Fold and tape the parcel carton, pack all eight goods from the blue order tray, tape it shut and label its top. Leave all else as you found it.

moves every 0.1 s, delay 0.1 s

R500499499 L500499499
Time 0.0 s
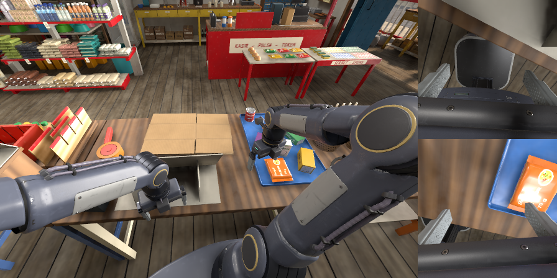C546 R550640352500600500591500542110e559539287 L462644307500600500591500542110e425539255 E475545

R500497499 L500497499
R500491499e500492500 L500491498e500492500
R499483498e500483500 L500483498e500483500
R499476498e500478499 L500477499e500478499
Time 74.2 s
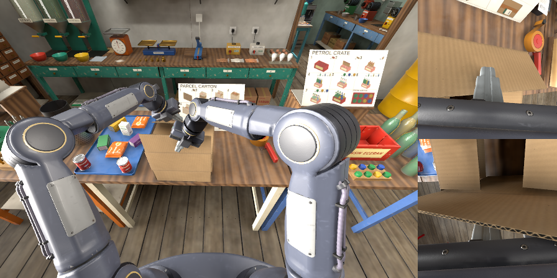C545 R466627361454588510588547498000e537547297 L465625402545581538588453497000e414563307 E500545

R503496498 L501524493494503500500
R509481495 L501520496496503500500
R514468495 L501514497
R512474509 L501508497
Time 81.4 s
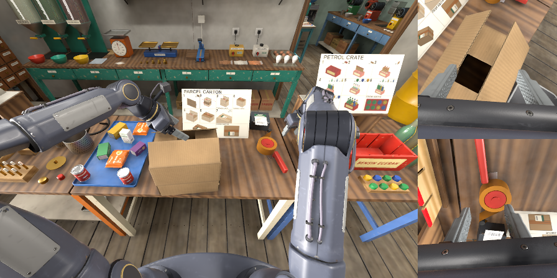C545 R591639396497597525401500487050e557562315 L472607367554579528547500412090e404551281 E500545

R503554503
R501545500
R500533499
R499518499
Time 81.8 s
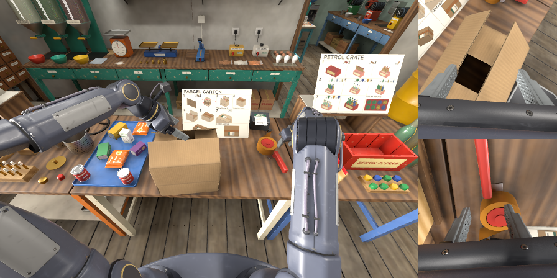C545 R593663398496597525401500486050e559572322 L472607367554579528547500412090e403551281 E500545

hold
R500499499
hold
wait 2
R500499499500499500500
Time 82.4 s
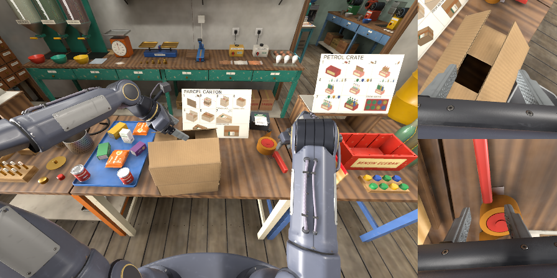C545 R593666398496597525401500486050e560574323 L472607367554579528547500412090e404551281 E500545

R499499500
hold
hold
hold
R500519500
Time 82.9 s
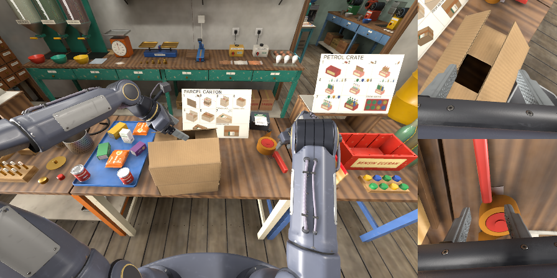C545 R593666399496597525401500485050e560574323 L472607367554579528547500412090e404551281 E500545

R501540500
R501549501
R500543502
R499537503
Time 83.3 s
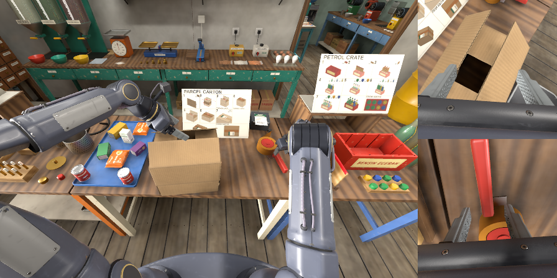C545 R593677399496597525401500485050e561582327 L472607367554579528547500412090e404551281 E500545

R499532504
R499520503
hold
hold
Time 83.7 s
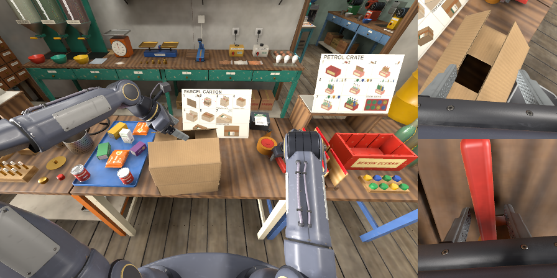C545 R593694401496597525401500485050e563591330 L472607367554579528547500412090e403551281 E500545

R500499499500499500460
R500499500500499500460
R500499499500500500460
hold
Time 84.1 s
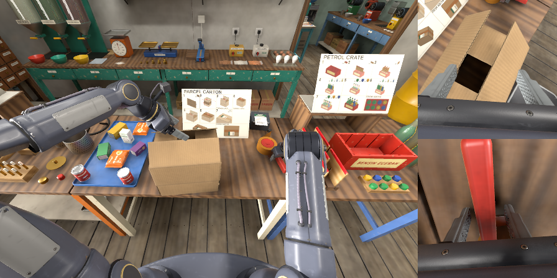C545 R593694401496597525401500484050e563592331 L472607367554579528547500412090e404551281 E500545

R500499499500500500460
R500499499500500500471
hold
hold
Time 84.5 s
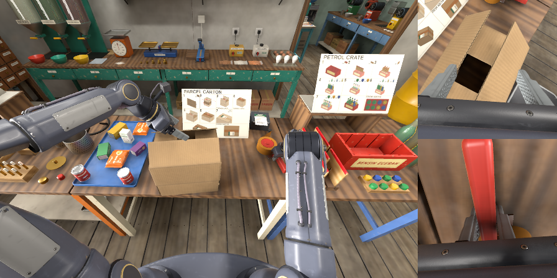C545 R593693401496597525401500484022e563591331 L472607367554579528547500412090e404551281 E500545

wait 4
R500489499
R500478499
R499470501
R499469500
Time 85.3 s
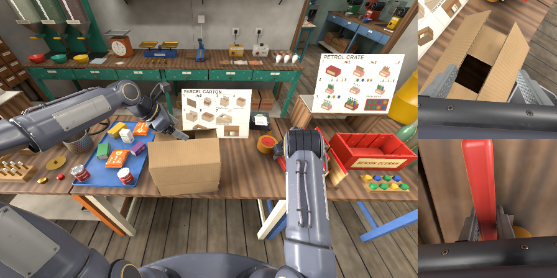C545 R593688401496597524401500484022e562589330 L472607367554579528547500412090e403551281 E500545

R500471499
R500472500
R500472500
R500472500
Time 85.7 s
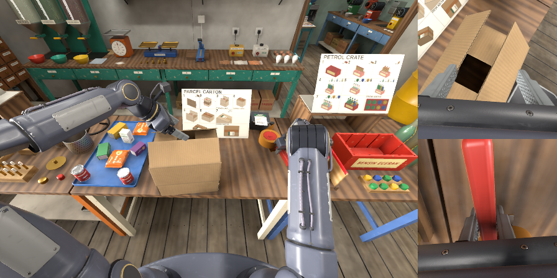C545 R593677401496597524401500484022e561582327 L472607367554579528547500412090e403551281 E500545

R499472499
R499471500502498500500
R496471504504490500500
R492469509507481499500
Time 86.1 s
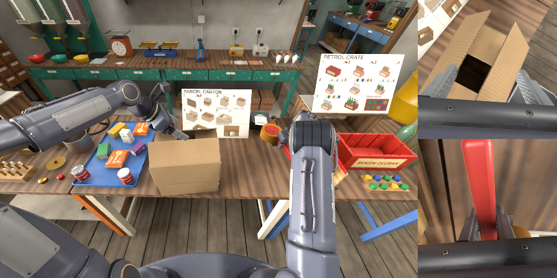C545 R592666401496597524402501481022e560576324 L472607367554579528547500412090e404551281 E500545

R488468512510471498500
R485466514513465497500
R484464516515464496500
R484463516516464495500 L500499499
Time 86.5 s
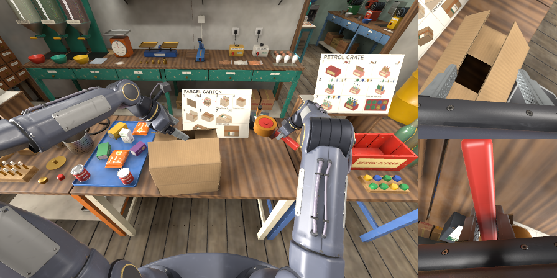C545 R587653407486593534420510441022e564571320 L472607367554579528547500412090e403551281 E500545

R484462515517464493500
R485462514517465492500e509494493
R484460514519465491500
R484460512520466491500
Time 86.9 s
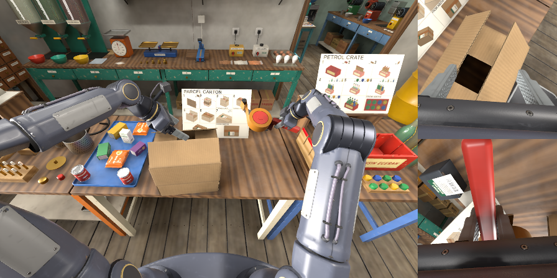C545 R580637414476586545463535414022e569567316 L472606367554579528547500412090e403551281 E500545

R484458510521467490500
R482458509521468489500
R481457508522468487500
R481458505523470487500
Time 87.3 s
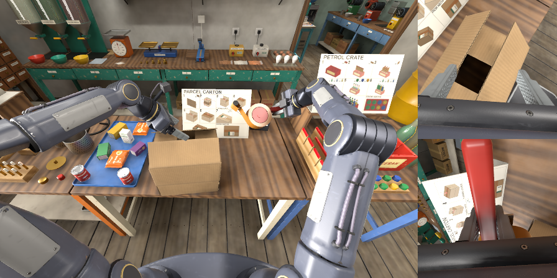C545 R573620418465576555514562423022e573564311 L472607367554579528547500412090e403551281 E500545

R480457503524471486500
R479458501524473485500
R478459499525474485500
R478458497527475484500
